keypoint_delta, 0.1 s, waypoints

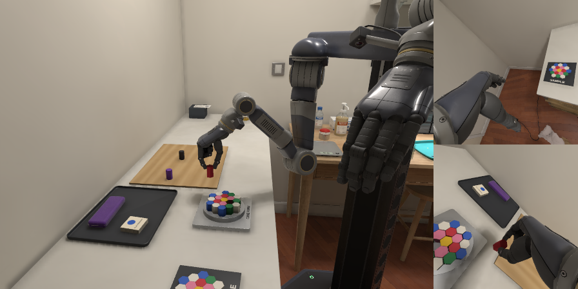R -28 403 898, -1 100 0, -100 -1 -6, 8, tips 15 30 124, 16 61 125, 7 45 63, -10 42 56, -22 41 51. L 214 169 373, 0 100 0, 79 0 62, 96, tips 15 12 123, 21 -106 124, 4 -106 125, -13 -107 122, -28 -104 102. Base. Camera 522, 0 34 94, 100 1 0

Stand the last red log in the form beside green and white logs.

R513501475491499500508499498t501511497i502489497m500499501r500500500l500500500 L499500501501500499501500499 B500500501
